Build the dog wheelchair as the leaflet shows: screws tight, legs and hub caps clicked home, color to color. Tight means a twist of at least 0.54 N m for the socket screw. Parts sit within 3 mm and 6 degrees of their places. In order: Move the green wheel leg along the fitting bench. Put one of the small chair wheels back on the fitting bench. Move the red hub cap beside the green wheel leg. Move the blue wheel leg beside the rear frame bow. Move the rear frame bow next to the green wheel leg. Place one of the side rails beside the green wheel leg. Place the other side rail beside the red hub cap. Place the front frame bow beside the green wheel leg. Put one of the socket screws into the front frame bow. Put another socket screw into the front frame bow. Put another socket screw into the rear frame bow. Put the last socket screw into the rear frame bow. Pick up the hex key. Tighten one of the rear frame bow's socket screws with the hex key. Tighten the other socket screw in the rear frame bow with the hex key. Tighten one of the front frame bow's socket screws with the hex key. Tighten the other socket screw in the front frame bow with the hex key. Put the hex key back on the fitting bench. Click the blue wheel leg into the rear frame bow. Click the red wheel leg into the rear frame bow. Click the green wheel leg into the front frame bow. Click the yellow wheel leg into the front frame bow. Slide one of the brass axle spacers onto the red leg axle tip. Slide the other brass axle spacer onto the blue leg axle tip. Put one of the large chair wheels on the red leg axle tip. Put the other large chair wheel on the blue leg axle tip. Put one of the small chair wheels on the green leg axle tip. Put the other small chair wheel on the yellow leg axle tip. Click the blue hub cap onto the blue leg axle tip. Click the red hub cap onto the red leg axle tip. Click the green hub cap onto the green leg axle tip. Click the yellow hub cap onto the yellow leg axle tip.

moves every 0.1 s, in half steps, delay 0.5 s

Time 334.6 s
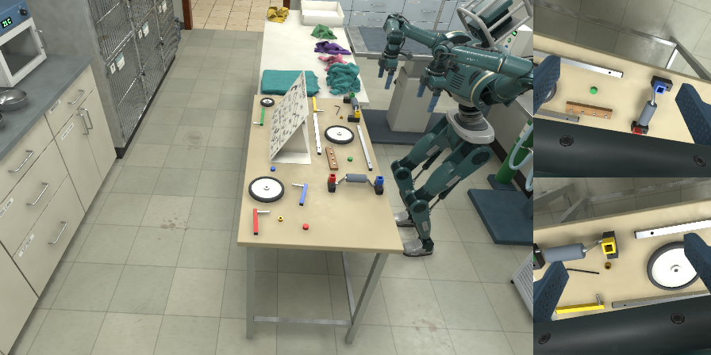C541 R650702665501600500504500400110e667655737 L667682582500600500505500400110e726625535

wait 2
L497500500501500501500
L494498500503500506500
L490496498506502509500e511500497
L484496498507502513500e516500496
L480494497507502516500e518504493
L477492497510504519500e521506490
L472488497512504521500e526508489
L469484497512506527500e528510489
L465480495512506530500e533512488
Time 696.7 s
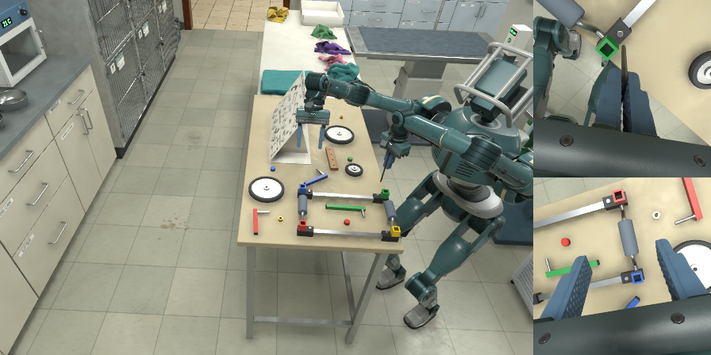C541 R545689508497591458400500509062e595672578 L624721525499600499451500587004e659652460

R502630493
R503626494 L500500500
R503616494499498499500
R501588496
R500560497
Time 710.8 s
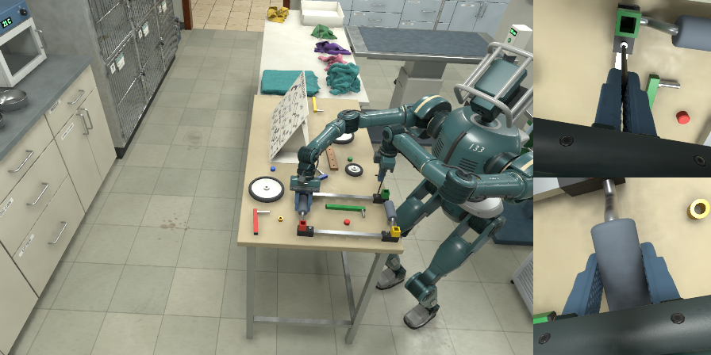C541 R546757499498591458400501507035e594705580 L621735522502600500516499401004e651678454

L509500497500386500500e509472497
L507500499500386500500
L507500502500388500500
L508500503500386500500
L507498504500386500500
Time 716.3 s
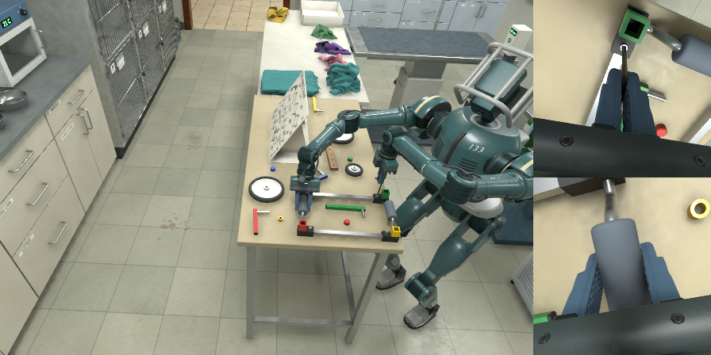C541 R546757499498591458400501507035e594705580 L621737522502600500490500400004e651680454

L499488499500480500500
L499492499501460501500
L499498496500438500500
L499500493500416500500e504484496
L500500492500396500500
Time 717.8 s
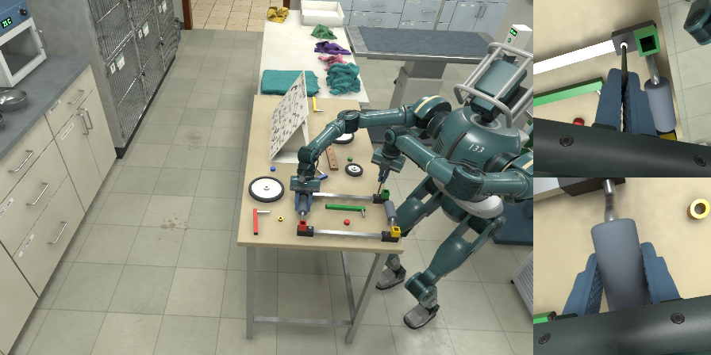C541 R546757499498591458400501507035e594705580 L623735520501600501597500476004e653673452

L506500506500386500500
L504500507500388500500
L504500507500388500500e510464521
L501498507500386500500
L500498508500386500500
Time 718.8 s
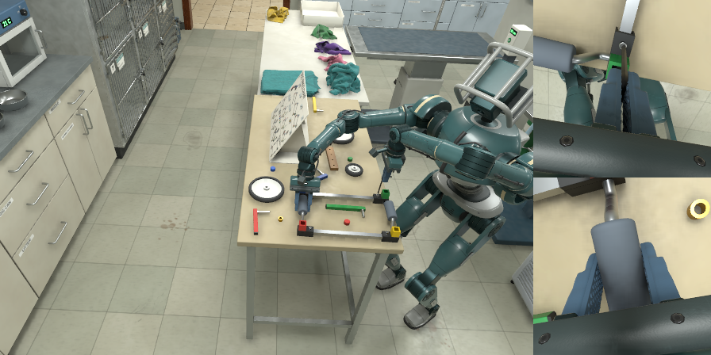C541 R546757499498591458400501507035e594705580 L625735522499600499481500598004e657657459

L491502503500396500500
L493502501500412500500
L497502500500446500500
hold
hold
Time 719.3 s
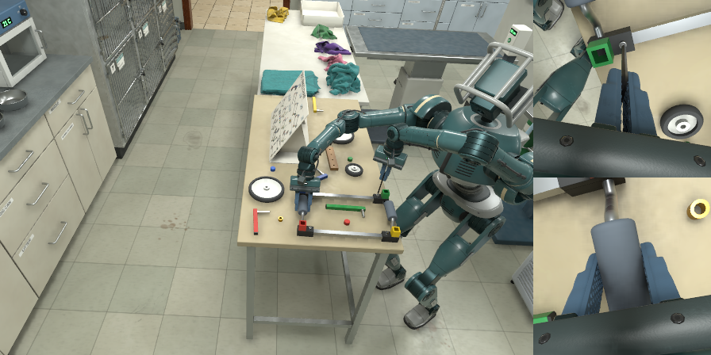C541 R546757499498591458400501507035e594705580 L624735524499600498405500531004e660649466

hold
L500502500
L500504497
L500506497
L500508500500504500500
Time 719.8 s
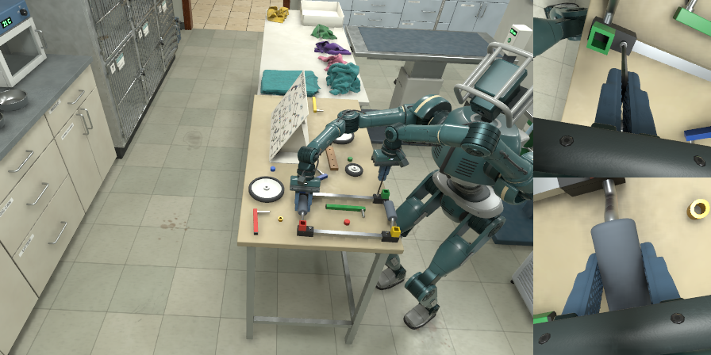C541 R546757499498591458400501507035e594705580 L623735524500600498401500489004e661647470

L503508500500528500500
L503504500500558500500
L504502499500588500500
L506502497500606500500
L507502496501612501500
L506502494501614501500
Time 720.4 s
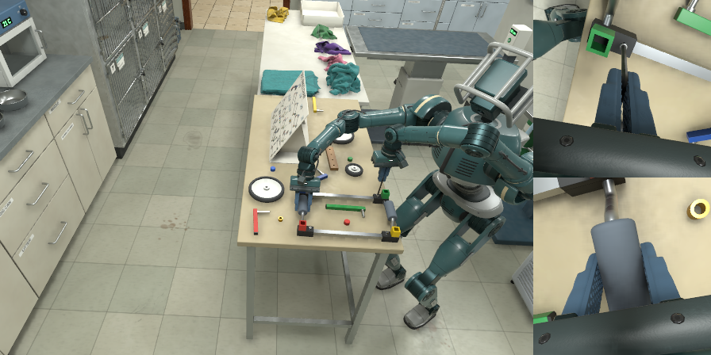C541 R546757499498591458400501507035e594705580 L623737524500600498400500498004e660648469

L504502493500616500500
L503502492500616500500
L500502492500616500500
L499502493500616500500
L497502491500616500500e495526480
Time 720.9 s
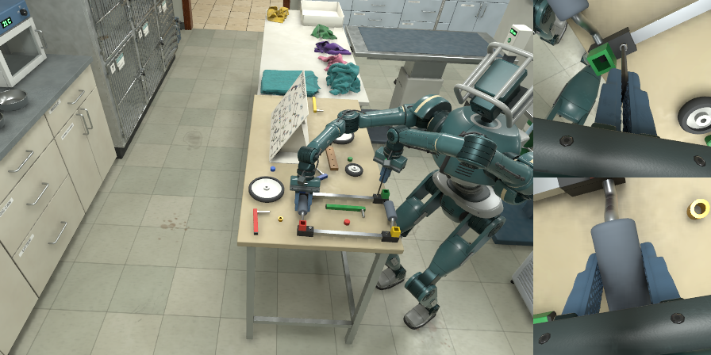C541 R546757499498591458400501507035e594705580 L625737523498600499449500586004e658655462

L496502493500616500500
L494502494500616500500
L493502496500614500500
L492502497500616500500
L492502497500616500500
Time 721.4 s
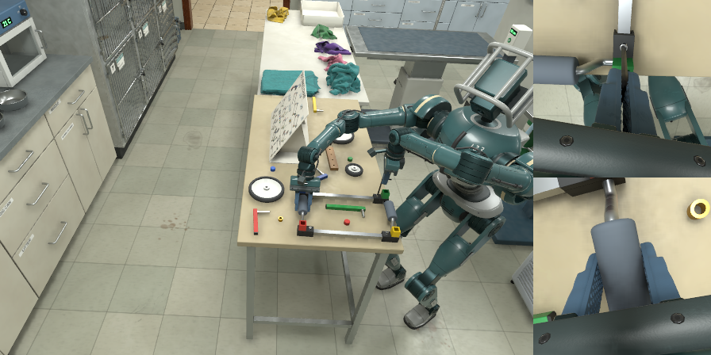C541 R546757499498591458400501507035e594705580 L625737521499600500542500591004e655663455

L492502500500616500500
L491502503500616500500
L493502504500616500500e493516507
L494502506500616500500
L496502507500616500500
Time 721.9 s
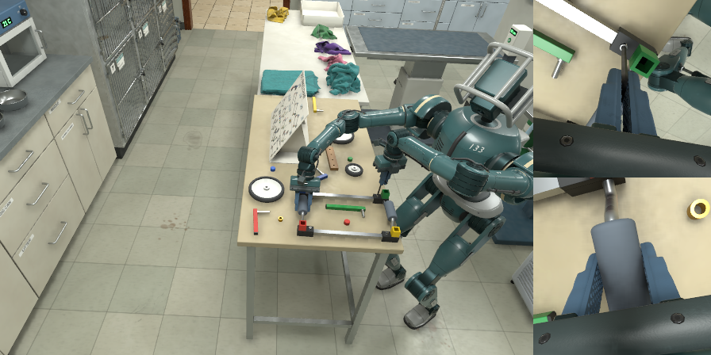C541 R546757499498591458400501507035e594705580 L623738520500600501600500505004e654671451

L496502507500616500500
L498502507500616500500
L500502508500614500500
L501502507500606500500
L501500507500590500500
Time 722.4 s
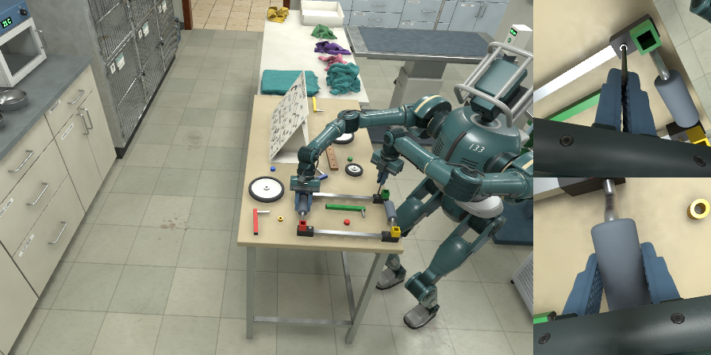C541 R546757499498591458400501507035e594705580 L622738521502600500551499414004e652676453

L501496504500550500500
L500492500500512500500
L500488500501490501500
L499488499501480501500
L499492499500460500500
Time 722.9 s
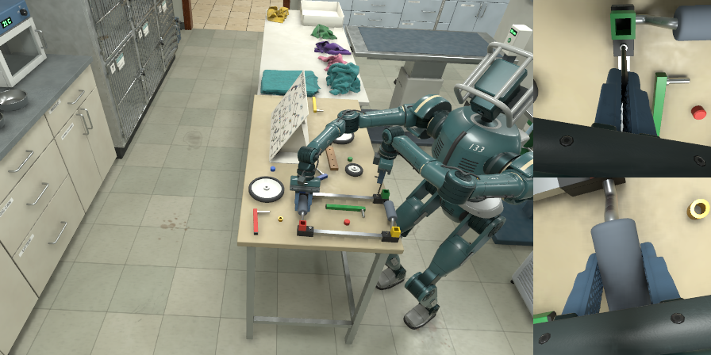C541 R546757499498591458400501507035e594705580 L622738523502600499456500410004e650680455

L499498496500438500500
L500500494500416500500e504486496
L500500492500398500500
L500500492500388500500
L502500493500386500500
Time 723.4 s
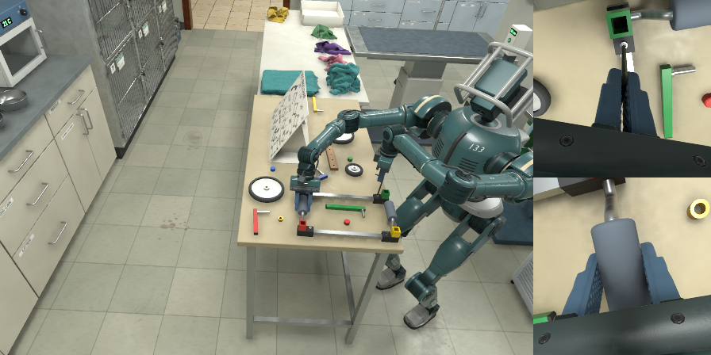C541 R546757499498591458400501507035e594705580 L621736523502600499466500406004e651679454

L504500493500386500500e509478492
L506500494500388500500e509476494
L507500496501388499500e509476494
L509500497500386500500
L508500500500386500500
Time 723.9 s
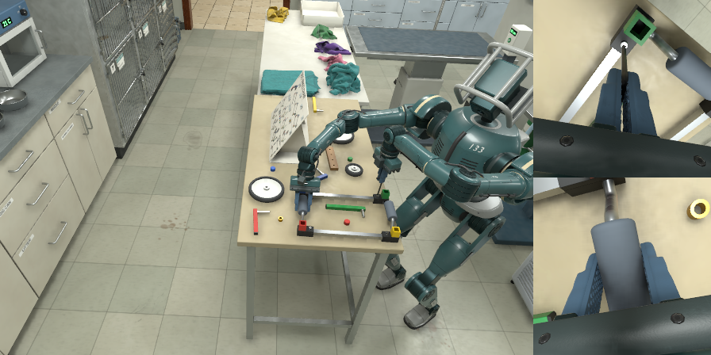C541 R546757499498591458400501507035e594705580 L622736521501600500564499423004e652675453

L508500503500386500500
L507500502500386500500
L508500503500386500500
L506498506500386500500
L504498507500386500500e510464519
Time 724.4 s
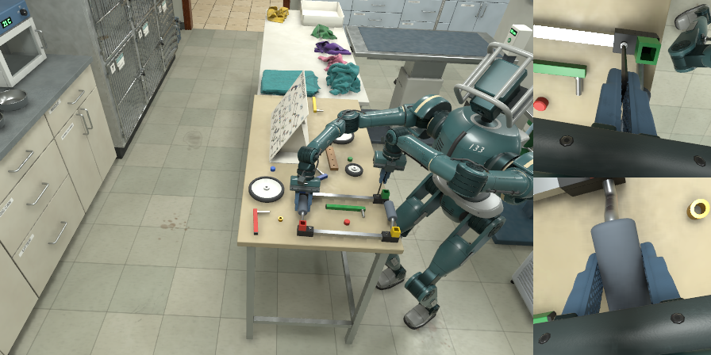C541 R546757499498591458400501507035e594705580 L623736520500600501600500507004e654669452

L501500507500386500500
L501500507500386500500
L500500508500388500500
L500500508500386500500
L497500506500386500500
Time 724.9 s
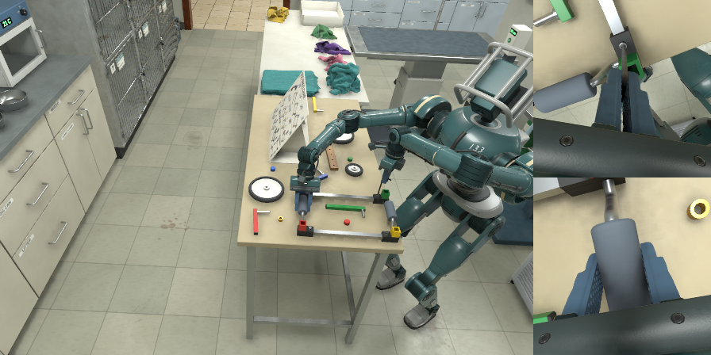C541 R546757499498591458400501507035e594705580 L625735521499600500533500595004e656661455

L494498506500386500500
L494498506500388500500
L493500504500388500500
L494502503500396500500
L493504501500410500500
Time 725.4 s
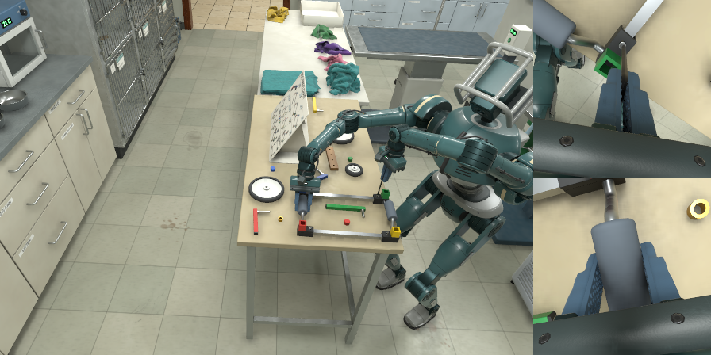C541 R546757499498591458400501507035e594705580 L625735523499600499442500581004e658653462

L496502501500446500500
hold
L500500500500498500500
hold
hold
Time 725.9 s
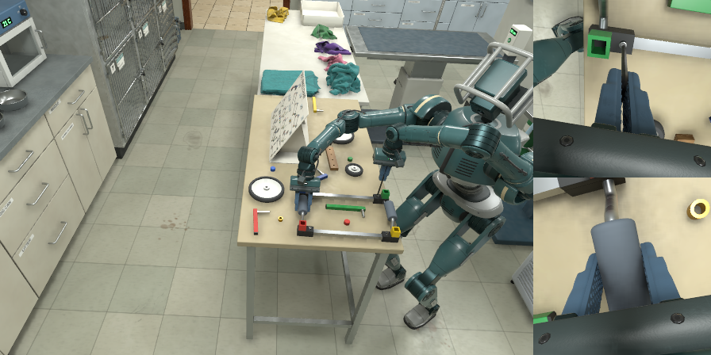C541 R546757499498591458400501507035e594705580 L623736524500600498400500492004e661646470

L501502499
L503504497
L501508499
L500508500500504500500
L500506500500528500500
L503504500500558500500
L506502497500588500500
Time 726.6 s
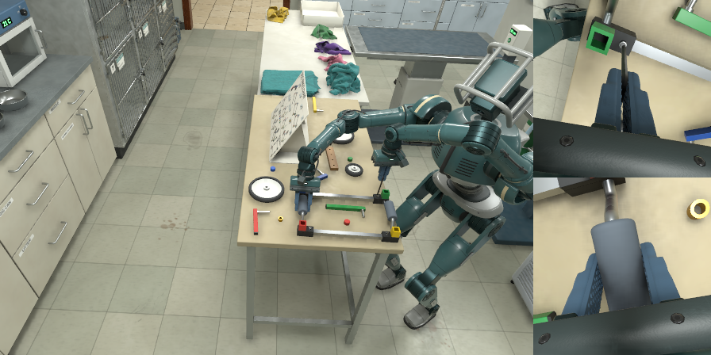C541 R546757499498591458400501507035e594705580 L623736524500600498401500489004e662646471

L507502496500606500500
L506502494501612499500
L506502494500616500500
L504502493500618500500e492526472
L503502492500616500500
